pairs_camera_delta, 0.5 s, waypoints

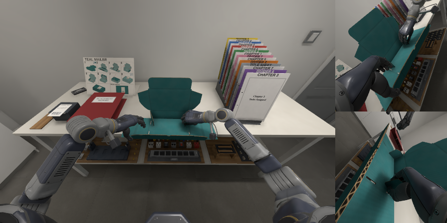R 120 76 697, -14 36 92, -96 -27 -4, 0, tips 17 46 120, 20 59 124, 4 58 124, -13 57 121, -28 59 109. L -149 100 547, 16 58 80, -59 70 -40, 68, tips 15 -6 125, 21 -88 125, 4 -89 125, -12 -89 122, -28 -91 109. Base. Head 0 41. Camera 1330, 0 -75 -66

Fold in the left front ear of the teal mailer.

R: position x=+1 y=+13 z=+13 rotation rx=-0.9 ry=+0.7 rz=-0.7 thumb thumb_x=+0 thumb_y=+4 thumb_z=-1 index index_x=+1 index_y=-6 index_z=-1 middle middle_x=+0 middle_y=-2 middle_z=-1 ring ring_x=+1 ring_y=-2 ring_z=-1 little little_x=+0 little_y=-2 little_z=-1 | L: position x=-38 y=+69 z=-1 rotation rx=-4.9 ry=-2.9 rz=+1.6 grip=-1 thumb thumb_x=+0 thumb_y=+0 thumb_z=+0 index index_x=+0 index_y=+0 index_z=+0 middle middle_x=+0 middle_y=+0 middle_z=+0 ring ring_x=+0 ring_y=+0 ring_z=+0 little little_x=+0 little_y=+0 little_z=+0 | base forward=+0 left=+0 turn_left=+0.0
